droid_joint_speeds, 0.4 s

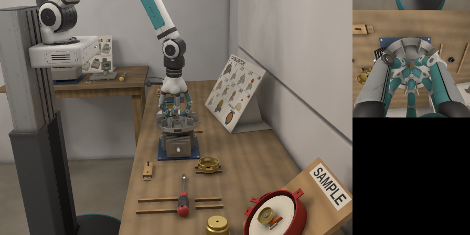R joints 20 44 109 3 31 -60, 506 -154 986, -6 5 -100, 80 60 -2, 33, tips 0 -26 146, 24 -8 146, 6 7 145, -22 31 146, -7 -3 144. Torso joints 888. Base. Camera 544 -1494 1446, -2 94 -34, 100 1 -4

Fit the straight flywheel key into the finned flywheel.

[0.00, 0.01, 0.00, 0.00, -0.01, 0.00, 0.89, 0.000, 0.000, 0.000, 0.000, 0.000, 0.000, 0.000, 0.000, 0.000, 0.000, 0.000, 0.000, 0.000, 0.000, 0.000, 0.000, 0.000, 0.000, 0.000]
